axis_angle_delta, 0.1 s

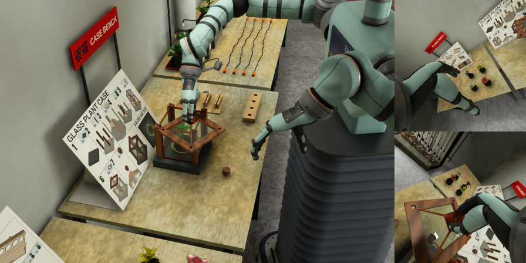R 510 -7 262, 0 0 -100, 31 95 0, 27, tips 14 19 105, 17 59 105, 3 59 106. L 354 406 452, 0 0 -100, -100 0 0, 81, tips 13 10 103, 18 -89 104, 3 -89 105. Base. Camera 560 1046 1007, -5 -79 -61, -100 8 -2

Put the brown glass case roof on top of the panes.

right position: 1.0 -3.9 0.0; rotation: -0.01 0.04 1.00 9.5; gripper: 1.2; thumb: 0.1 1.6 -0.4; index: 0.0 -0.9 -0.2; middle: 0.0 -0.7 -0.2
left position: 0.0 0.0 0.0
